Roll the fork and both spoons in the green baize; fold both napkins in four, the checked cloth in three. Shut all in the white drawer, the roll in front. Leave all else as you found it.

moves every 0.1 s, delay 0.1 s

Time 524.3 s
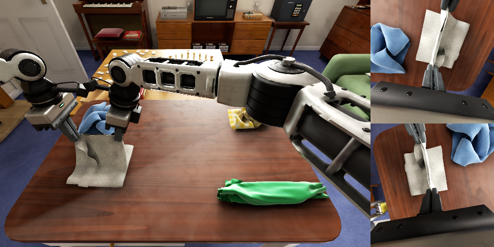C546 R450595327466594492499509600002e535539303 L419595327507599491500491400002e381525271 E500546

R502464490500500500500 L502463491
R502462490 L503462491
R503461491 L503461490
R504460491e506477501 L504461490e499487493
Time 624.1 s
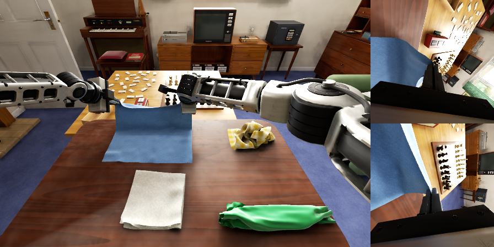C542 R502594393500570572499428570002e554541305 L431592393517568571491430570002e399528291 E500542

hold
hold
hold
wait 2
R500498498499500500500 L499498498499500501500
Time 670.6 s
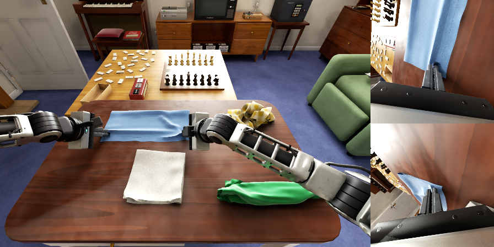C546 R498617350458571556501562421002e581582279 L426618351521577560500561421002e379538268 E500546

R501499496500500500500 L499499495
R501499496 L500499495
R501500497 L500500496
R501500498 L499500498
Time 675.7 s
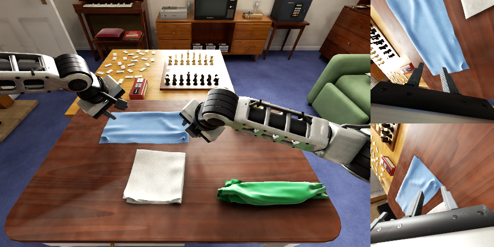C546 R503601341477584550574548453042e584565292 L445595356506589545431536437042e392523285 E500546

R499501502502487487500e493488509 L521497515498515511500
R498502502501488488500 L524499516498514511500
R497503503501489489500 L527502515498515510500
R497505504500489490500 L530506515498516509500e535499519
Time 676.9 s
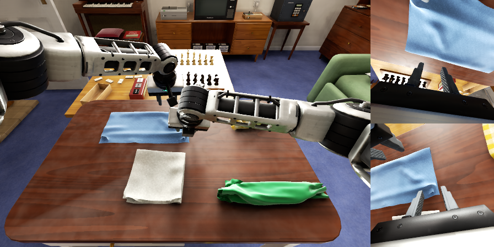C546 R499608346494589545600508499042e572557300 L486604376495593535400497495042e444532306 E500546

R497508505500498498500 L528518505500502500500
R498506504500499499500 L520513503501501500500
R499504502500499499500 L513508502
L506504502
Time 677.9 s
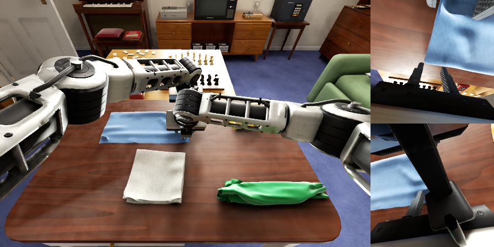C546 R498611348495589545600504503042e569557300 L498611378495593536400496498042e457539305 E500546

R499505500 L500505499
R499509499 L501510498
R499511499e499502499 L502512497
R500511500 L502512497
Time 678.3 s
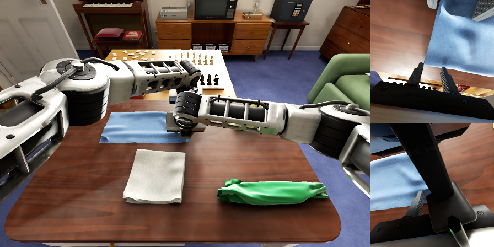C546 R498613348495589545600504503042e569558300 L498613377495593536400495498042e457541305 E500546

R500510500 L501510498
R499509499 L500508499
R500506500 L500506500
R500504500 L500504500
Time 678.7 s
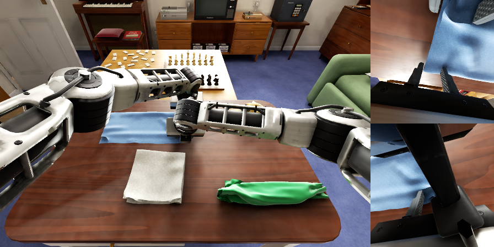C546 R498618348495589545600504503042e568560299 L499618376495593536400496498042e458543304 E500546

R500503500 L500503500
R500502500
hold
hold
R500502500500500500496 L500502500499500500496
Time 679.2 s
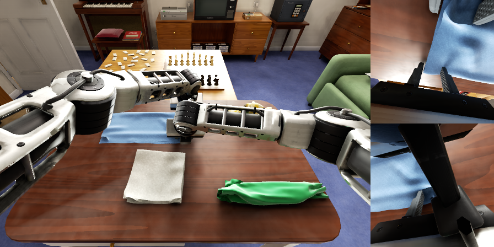C546 R498619348495589545600504503042e568560300 L499619377495593536400496498042e458544304 E500546

hold
L499502500500500500496
R500502500499500500496
L499502500500500501496
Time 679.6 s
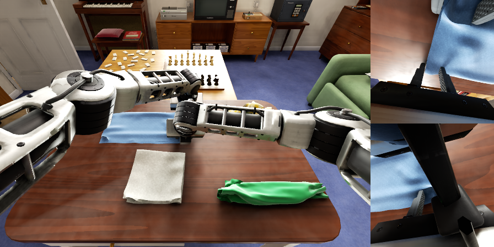C546 R498619348495589546600504503035e568560300 L499619376496593536400496498034e458544304 E500546

R500502500500500500496
L500502500500500500496
R501502500499500500496
L499502500500500500496
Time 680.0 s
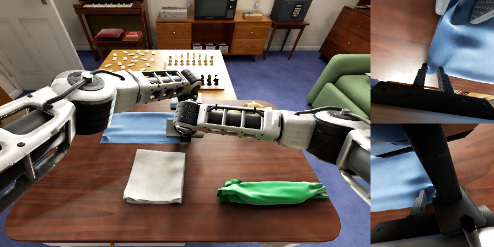C546 R497619348494589546600505503027e568561299 L499619377495593536400495498026e458544304 E500546

R501502500500500500496
L500502500499500500496
R501502500500500499496
L500502500500500500496
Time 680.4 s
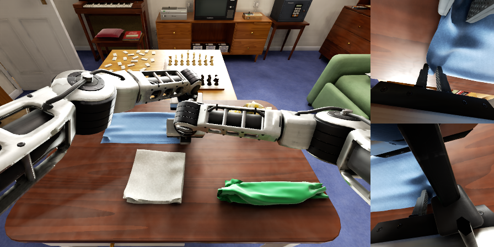C546 R497619348494589546600505503020e568561299 L499619377495593536400495498019e459544304 E500546

R501502500499500500496
L500502501500500499496
R501502500499500500496
L500502500500500500497
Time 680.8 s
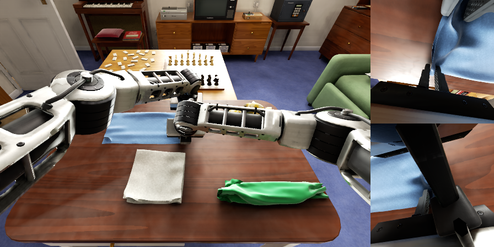C546 R498619348494589545600505503012e568561299 L499619377495593536400496498012e458544304 E500546

R501502500500501499497
L501502500499500500497
R500502500500500500497
hold
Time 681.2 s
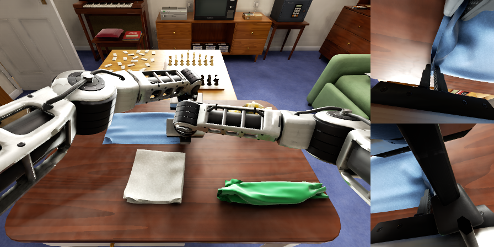C546 R498619348494589546600505503005e568561299 L499619377495593535400495498009e459544304 E500546

R501503500499500499497
L500502500500500500497
hold
L500502500500500499497
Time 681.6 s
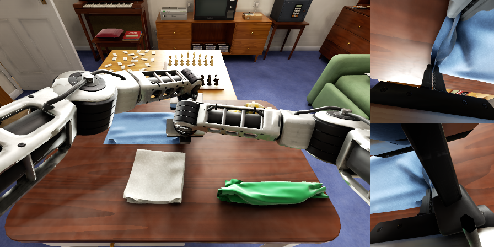C546 R498618348495589546600505503002e568561300 L499619377495593535400495498004e459544304 E500546

R500503500
R500503500499500500506
hold
R499503500 L499502500
L499502500500500500506
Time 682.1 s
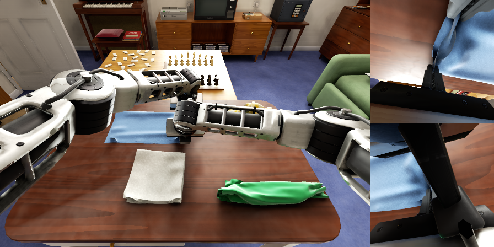C546 R497619348495589545600505503003e568561300 L499619377495593536400496498003e458544304 E500546

hold
hold
R499503499
hold
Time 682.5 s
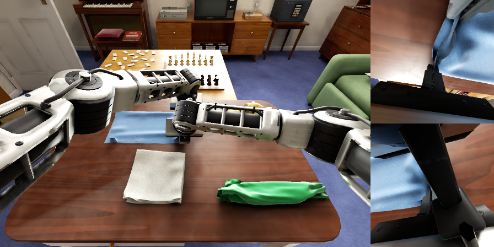C546 R497619348495589545600505503003e568561300 L498619377495593536400496498003e458544304 E500546

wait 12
R500501499 L499501501
R499500499 L498499500
R498497499 L498496500
R498493499500500500500 L498493500
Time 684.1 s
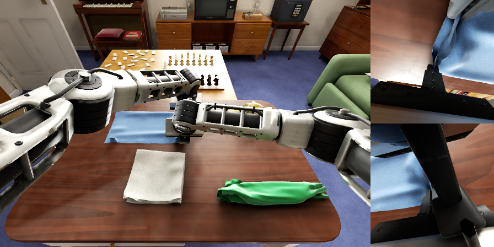C546 R497618348495589545600505503003e567560300 L498618376495593535400496498003e457543304 E500546

R498491500 L498491500e497490503
R498490500 L497490500
R496489499 L496490499
R495488499 L495489499
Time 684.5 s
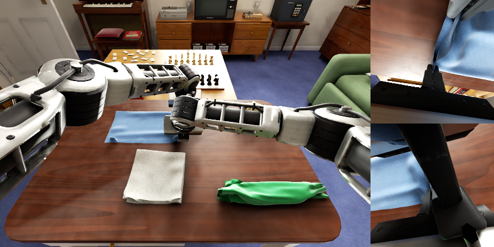C546 R496614348495589545600505503003e567559300 L497614376495593536400496498002e454539305 E500546

R493487499 L494487499
R492486499e494491504 L492485499
R492485499e494489505 L491485499
R492485499 L491485499
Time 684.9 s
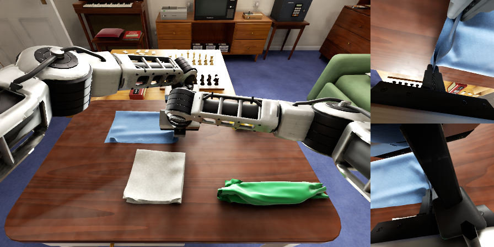C546 R493609347495589545600505503003e565557301 L494609376495593536400496498002e450535306 E500546

R492486498 L492486499
R492486499 L493487499
R494490499 L494490499
R497494500 L496493499
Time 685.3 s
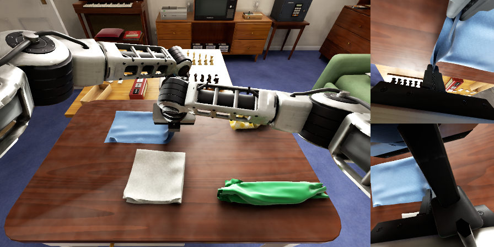C546 R489602347495589545600505503003e562553303 L491602375495593536400496498002e444530307 E500546

R498497500 L498497500
hold
hold
hold
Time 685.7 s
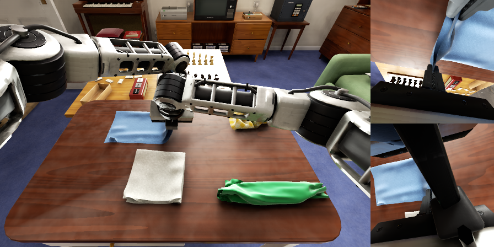C546 R489601347495589545600505503003e561552303 L490601375495593536400496498002e443529306 E500546

R499498500 L498499500
R497496499 L497496499
R494492499 L494492499
R492489498 L492489499
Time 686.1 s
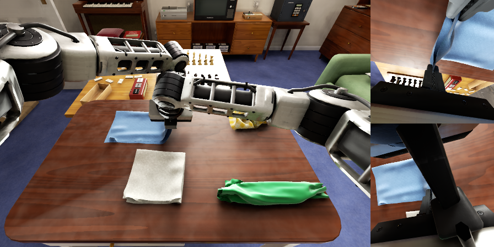C546 R487599346494589545600505503003e560552304 L489599375495593536400496498002e442528306 E500546

R490486498 L488486499
R488483498 L487483498e486486498
R485479497 L484479498e484483497
R483477496 L481477497
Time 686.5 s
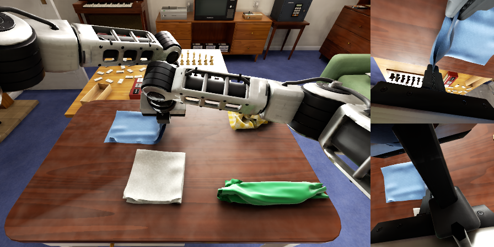C546 R482592346495589545600505503003e555548305 L483592374495593536400496498002e435522306 E500546

R481475496 L480475496
R481474496 L480474496
R481474495 L481474496
R481474494 L481474495
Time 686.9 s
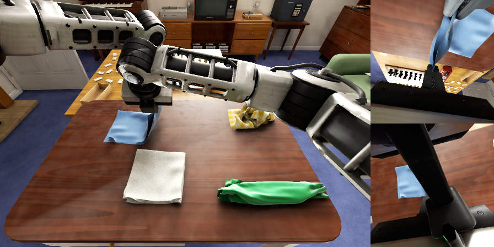C546 R474581344495589545600505503003e547543305 L474581372495593536400496498002e426516303 E500546

R481474494 L481474494
R482474493e482481499 L481473494e483483490
R482473492 L481473493
R482473491 L482474492
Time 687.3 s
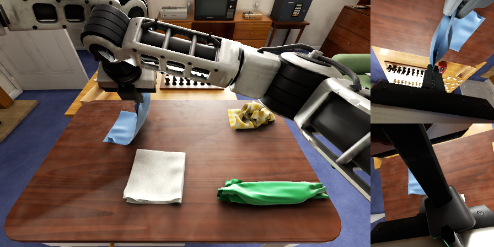C546 R466569341495589545600504503003e539535305 L466569369495593536400496498002e418509299 E500546

R482474491 L482474491500499500500
R484474491500499500500 L482474491
R485474490500498500500e486481495 L482474490500498500500
R486475489500497500500e489475495 L483475489499497500500
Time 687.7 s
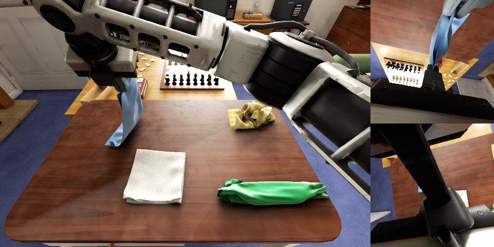C546 R459558337494589545600504504003e531528303 L458558365495593536400496497002e411505293 E500546

R486476488500496500500e491473494 L483476488499496500500
R488476488500495500500e494474494 L483477488500495501500
R489476487500494500500e495478494 L483477487500494501500
R491477487500493501500e497479495 L484477487500493500500
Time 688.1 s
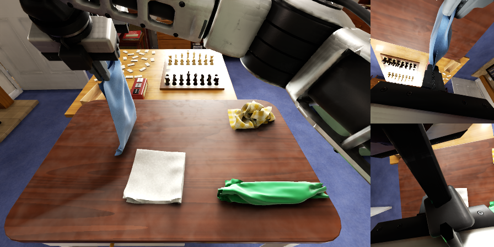C546 R454549332492589545599504510003e528519301 L452549360492593535401495491002e407502289 E500546

R492479487500492501500e499480495 L484480486500492500500
R493481487500491500500e500484496 L484482485500491500500
R494484488499490500500 L485484484500490500500
R495487488499489500500 L485487484499489500500
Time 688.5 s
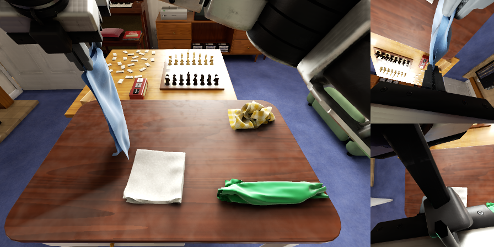C546 R450539326485589543597505525003e528510298 L444539353488593534403496476002e401497283 E500546

R496491489500488500500 L486491484499488500500
R497493490500487500500 L486492484500486500500
R498495490500486500500 L486495483500485501500e494493489
R499497490500485500500 L486497482500485501500
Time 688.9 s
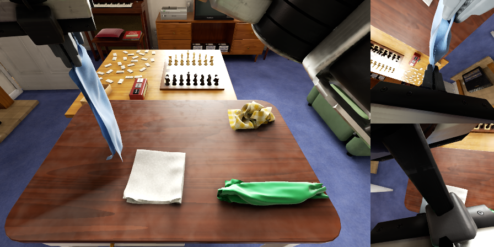C546 R449536321477589539590505543003e530510299 L438536346481593531410496457002e398495278 E500546

R500498490500485500500 L487498482500485500500
R500498490500485500500 L487498482499485500500
R499498490500484500500 L487498481499485500500
R499499490500485500500 L488498481500485500500
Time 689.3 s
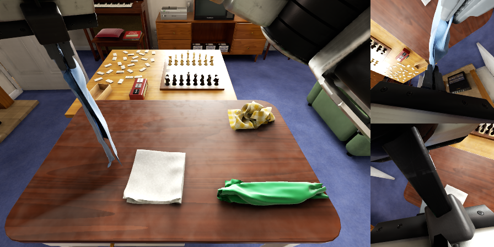C546 R449535317468589533578505563003e533512301 L432535338475593525422495438002e395494274 E500546

R500499490500485500500 L488499481500484500500
R500498490500485500500 L488499481499484500500
R500499490499485500500 L488499481499485500500e495497490
R499500490499484500500 L490500480499485500500
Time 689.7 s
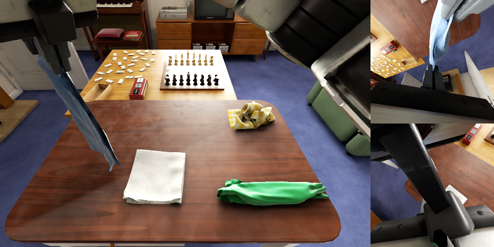C546 R448534312462589524562505579003e536514302 L427535329470593518438495422002e392494270 E500546

R499500490500484500500 L491500479500484500500
R499501490500485500500 L492500478500485501500
R499502490500485500500 L492501477500485501500
R499501490500485500500 L493502477499484500500
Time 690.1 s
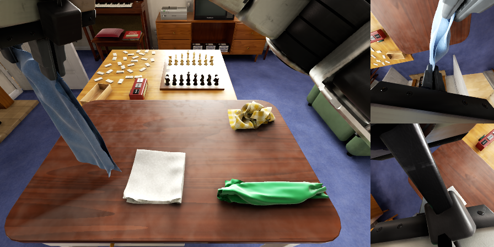C546 R448535308457589516544505590002e537516303 L424534321466593512455495411002e390494267 E500546

R499502490500485500500e502502501 L494502476499484500500
R500503490500485500500 L495502476500485500500
R500502491500485500500 L495502476500485500500
R500502491500485500500 L495502477499486500500e495500489
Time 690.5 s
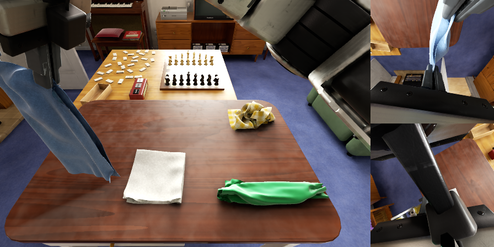C546 R448535304454589505520505598002e538519304 L421535309464593503480496402002e386495262 E500546

R499502492500487499500 L496502480499487500500
R500501493500489500500 L496501482500489500500
R500501494500491500500 L497501486500491500500
R500501495500493500500 L498501489499493500500
